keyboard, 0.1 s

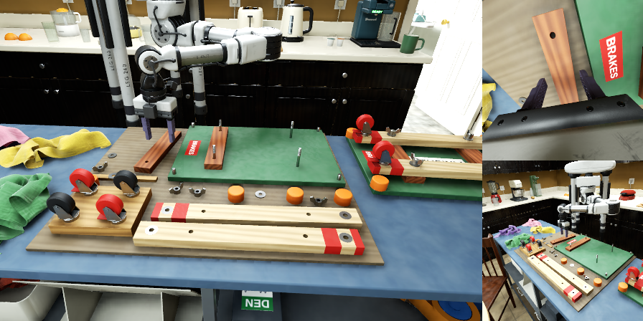R -237 406 769, 0 100 0, 98 0 -19, 64. Base. Camera 1263, 1 54 84, 100 -2 0

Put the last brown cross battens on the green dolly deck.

> d1 f6
